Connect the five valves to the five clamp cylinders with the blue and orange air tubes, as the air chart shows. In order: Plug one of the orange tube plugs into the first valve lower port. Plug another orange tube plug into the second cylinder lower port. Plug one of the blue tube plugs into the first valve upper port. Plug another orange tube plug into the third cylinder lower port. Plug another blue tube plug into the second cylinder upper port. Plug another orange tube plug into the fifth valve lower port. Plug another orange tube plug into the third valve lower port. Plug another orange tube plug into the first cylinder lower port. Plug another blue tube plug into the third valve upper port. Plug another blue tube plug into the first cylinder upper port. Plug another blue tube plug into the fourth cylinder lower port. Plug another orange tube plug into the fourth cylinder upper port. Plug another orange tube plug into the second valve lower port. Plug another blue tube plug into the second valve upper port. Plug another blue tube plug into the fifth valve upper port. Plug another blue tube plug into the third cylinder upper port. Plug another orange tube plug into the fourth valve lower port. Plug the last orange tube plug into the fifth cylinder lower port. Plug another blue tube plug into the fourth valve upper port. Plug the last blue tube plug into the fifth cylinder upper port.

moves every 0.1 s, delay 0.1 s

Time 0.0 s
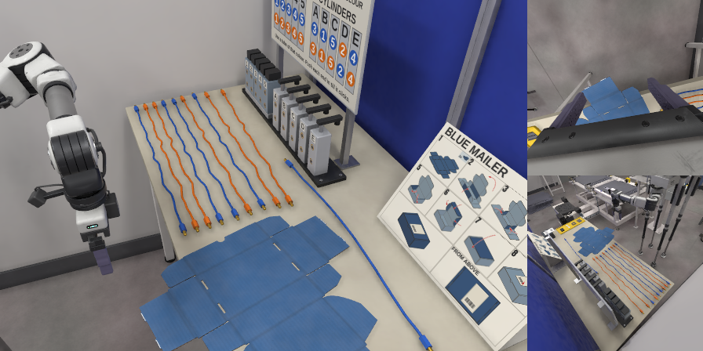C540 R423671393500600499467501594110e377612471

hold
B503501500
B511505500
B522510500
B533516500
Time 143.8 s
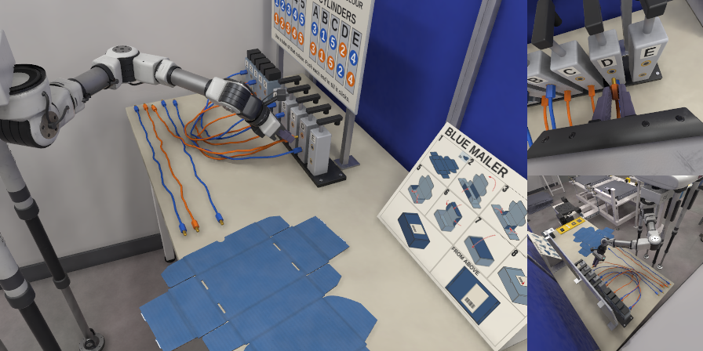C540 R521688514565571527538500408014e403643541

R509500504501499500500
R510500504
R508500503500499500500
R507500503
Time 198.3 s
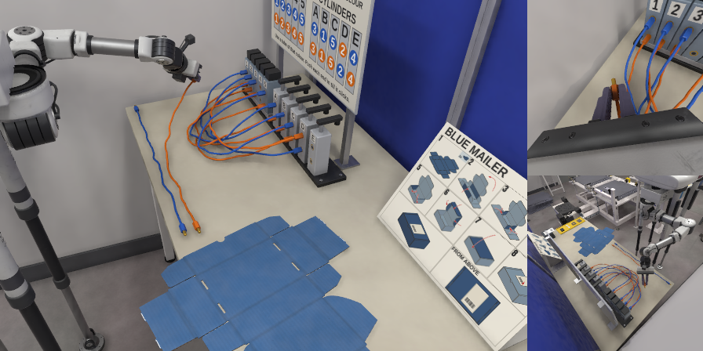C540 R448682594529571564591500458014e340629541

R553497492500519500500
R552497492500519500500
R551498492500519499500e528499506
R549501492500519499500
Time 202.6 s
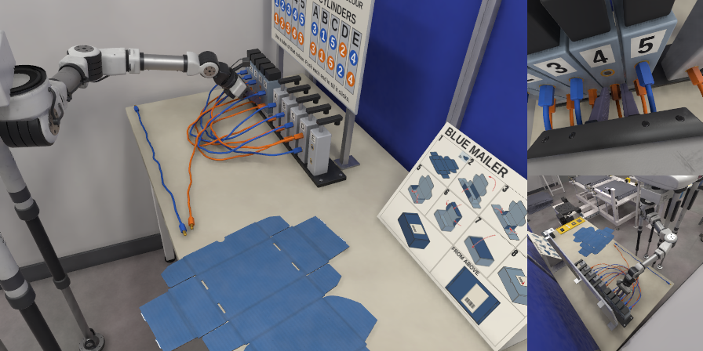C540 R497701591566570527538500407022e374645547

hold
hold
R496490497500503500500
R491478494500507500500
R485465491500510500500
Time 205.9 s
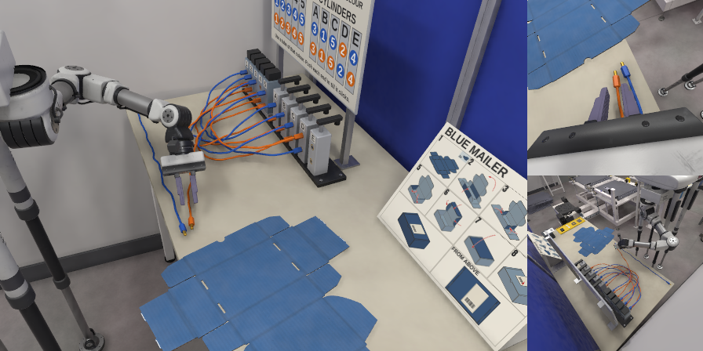C540 R453705461515570431402499478022e363659544

hold
R500500501500500500500
R500500501
hold
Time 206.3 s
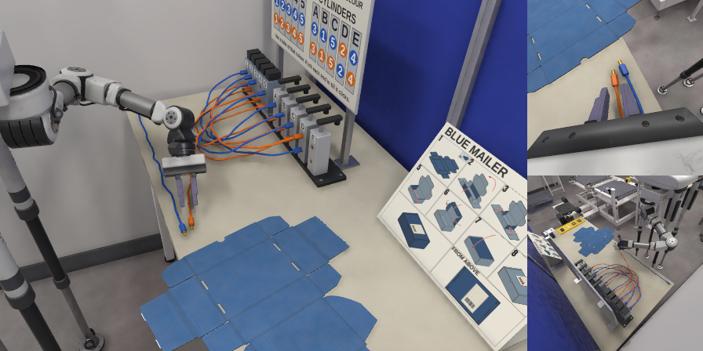C540 R453706461514570430402500481022e364660544

hold
hold
R502503492
R503507485501500500500
R504510483
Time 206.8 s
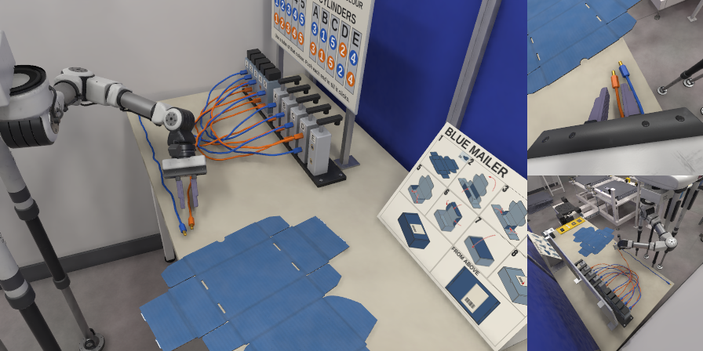C540 R453707459514570430402500481022e365660544

R503511485
R502512490
R501510495
R501506498
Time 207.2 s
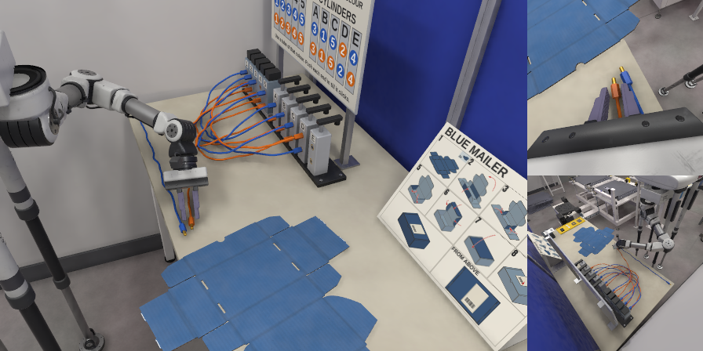C540 R454711454513571431402500481022e371662543

R500502499
hold
hold
R500500500500500500478
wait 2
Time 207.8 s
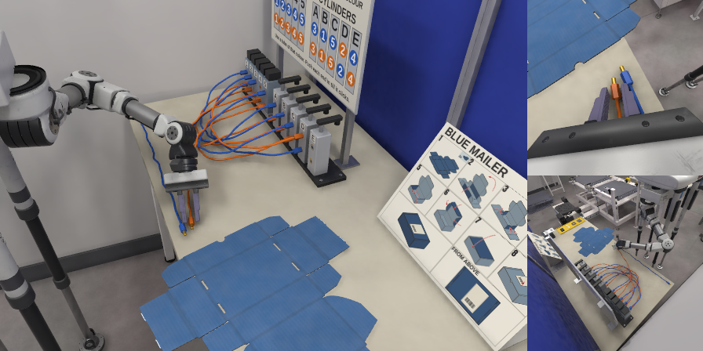C540 R454712453514571431402500481022e371663543

hold
hold
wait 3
R500488500500498500500
R501475500500495500500
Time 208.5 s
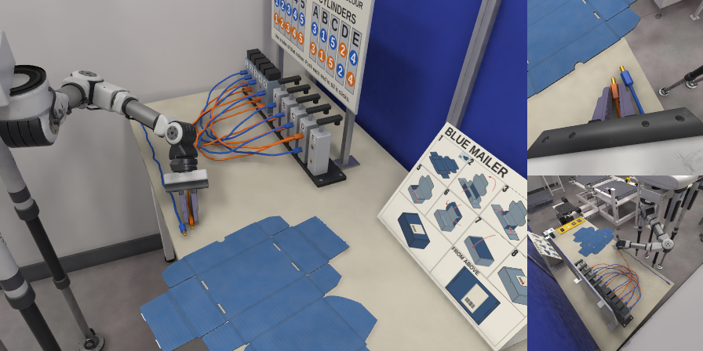C540 R454712453514571431402500481014e371663543

R501461500500492500500
R503452501500489500500
R508451504500487500500
R515456507500484500500e497477504
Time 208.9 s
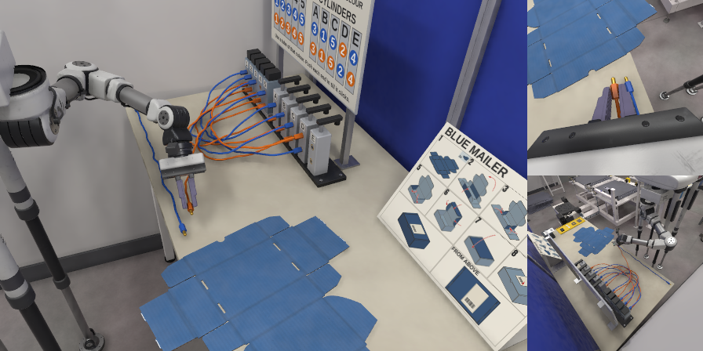C540 R455697454521571433405500469014e369654545

R524470513500482499500
R531484517500481499500
R536493521500481500500
R537497522500481500500
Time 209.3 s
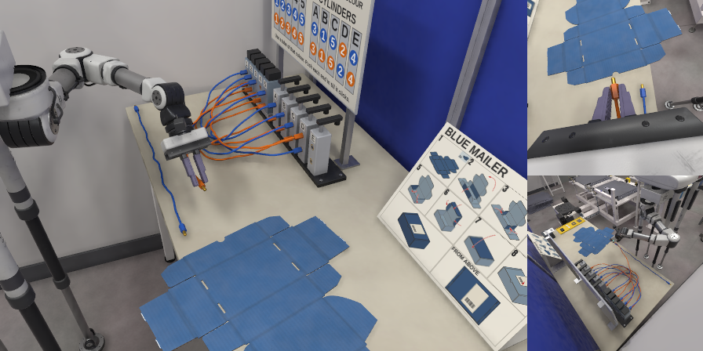C540 R465683459538571441416500446014e369645546

R537498523500481499500
R537498523500480499500
R537498523501480499500
R536498523501480500500
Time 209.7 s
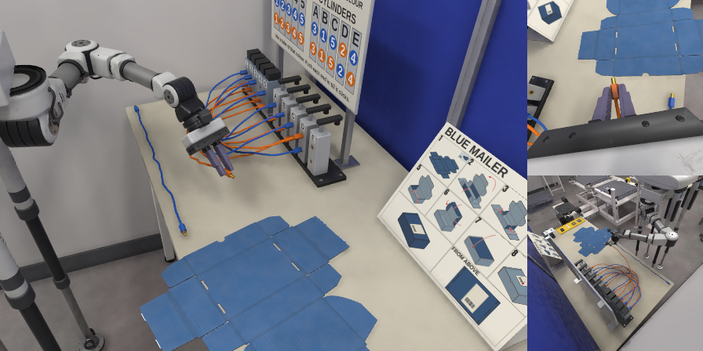C540 R481682468553571453434499425014e375640547

R536497524500480500500
R536497524500481499500
R535498523501481499500
R535498523501480500500
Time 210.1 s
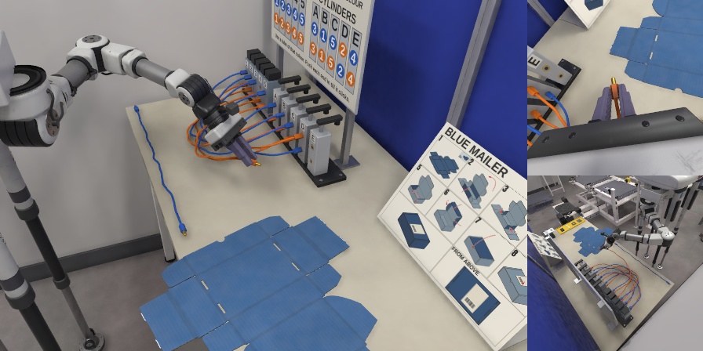C540 R496681478564571470458499409014e384637546

R535498523501480500500
R534498523501481500500
R533500523500481500500
R531503522500480499500
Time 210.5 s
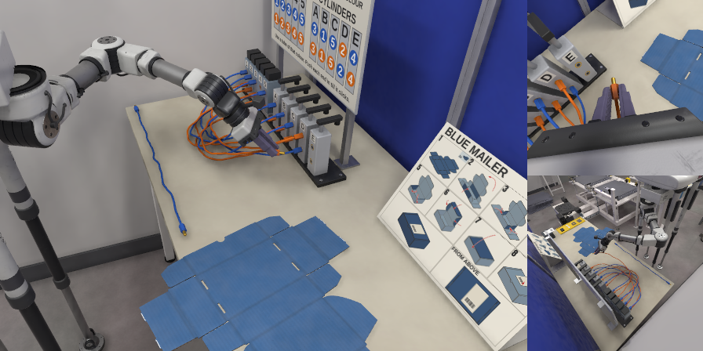C540 R511680488569572490486500401014e396637544

R526512519501481499500
R520520515501482500500
R514525510500485500500
R509527506500487500500
